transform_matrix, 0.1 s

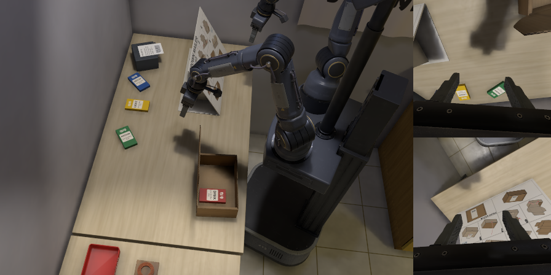R 399 -200 318, 14 0 -99, 0 100 0, 70. L 489 220 215, 22 5 -97, -15 99 2, 78. Base. Camera -21 1143 1485, 24 -53 -81, -88 -48 6
right matrix: -0.991 -0.002 0.136 0.399 -0.002 1.000 0.000 -0.200 -0.136 0.000 -0.991 0.318; gripper: 0.070
left matrix: -0.964 -0.145 0.224 0.489 -0.138 0.989 0.048 0.220 -0.229 0.016 -0.973 0.215; gripper: 0.078
base: 0.000 0.000 0.000

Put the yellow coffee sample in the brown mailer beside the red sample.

left matrix: -0.946 -0.198 0.256 0.535 -0.186 0.980 0.071 0.226 -0.265 0.019 -0.964 0.184
